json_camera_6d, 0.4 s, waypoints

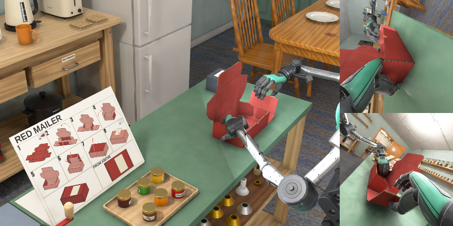R 405 -60 1925, -50 86 3, -59 -32 -74, 43, tips 14 17 124, 21 75 125, 4 76 125, -12 76 121, -28 78 109. L 214 95 1761, -44 47 77, -58 51 -64, 5, tips 12 -37 123, 21 -56 123, 5 -58 124, -13 -60 121, -27 -62 109. Base. Camera 1805, 1 -86 -50
{"right": {"position": [0.405, -0.060, 1.925], "rotation": [0.629, 0.393, -0.671, -0.592, -0.317, -0.741], "gripper": 0.043, "thumb": [0.014, 0.017, 0.124], "index": [0.021, 0.075, 0.125], "middle": [0.004, 0.076, 0.125], "ring": [-0.012, 0.076, 0.121], "little": [-0.028, 0.078, 0.109]}, "left": {"position": [0.214, 0.095, 1.761], "rotation": [0.688, 0.724, -0.046, -0.576, 0.507, -0.641], "gripper": 0.005, "thumb": [0.012, -0.037, 0.123], "index": [0.021, -0.056, 0.123], "middle": [0.005, -0.058, 0.124], "ring": [-0.013, -0.060, 0.121], "little": [-0.027, -0.062, 0.109]}, "base": [0.000, 0.000, 0.000]}

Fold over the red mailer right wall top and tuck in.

{"right": {"position": [0.390, -0.054, 1.905], "rotation": [0.700, 0.355, -0.619, -0.505, -0.366, -0.782], "gripper": 0.040, "thumb": [0.015, 0.020, 0.125], "index": [0.021, 0.075, 0.125], "middle": [0.004, 0.076, 0.125], "ring": [-0.012, 0.076, 0.121], "little": [-0.028, 0.078, 0.109]}, "left": {"position": [0.212, 0.109, 1.769], "rotation": [0.687, 0.725, -0.055, -0.577, 0.497, -0.648], "gripper": 0.000, "thumb": [0.016, -0.052, 0.118], "index": [0.021, -0.053, 0.122], "middle": [0.005, -0.056, 0.123], "ring": [-0.012, -0.058, 0.120], "little": [-0.027, -0.062, 0.109]}, "base": [0.000, 0.000, 0.000]}
